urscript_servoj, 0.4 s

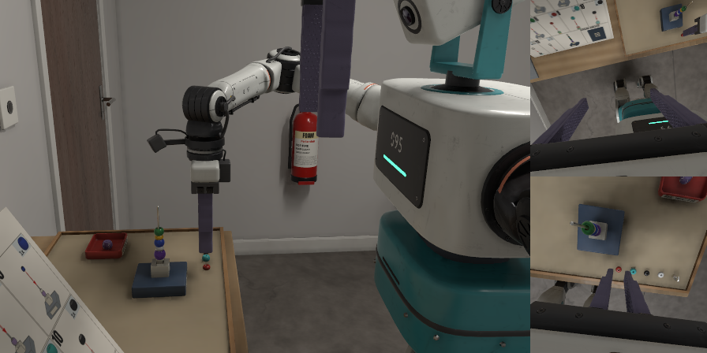R joints 110 48 -108 112 -79 82 -122, 422 -207 66, 1 0 -100, 7 -100 0, 23. L joints 155 33 -102 100 -32 104 -111, 278 126 371, 0 0 -100, 0 -100 0, 128. Torso joints 350. Base. Camera 361 628 453, -5 -95 -29, -100 5 2
servoj([1.9147, 0.8368, -1.8912, 1.9592, -1.3858, 1.4270, -2.1380]) # right
rq_move(209) # right
servoj([2.7123, 0.5684, -1.7847, 1.7540, -0.5527, 1.8156, -1.9303]) # left
rq_move(0) # left
set_torso([0.350])
set_base([0.000, 0.000, 0.0000])

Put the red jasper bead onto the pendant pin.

servoj([1.8864, 0.8361, -1.9156, 1.9652, -1.4214, 1.3883, -2.1310]) # right
servoj([2.7123, 0.5685, -1.7849, 1.7550, -0.5531, 1.8151, -1.9298]) # left
set_base([0.000, 0.000, -0.0001])
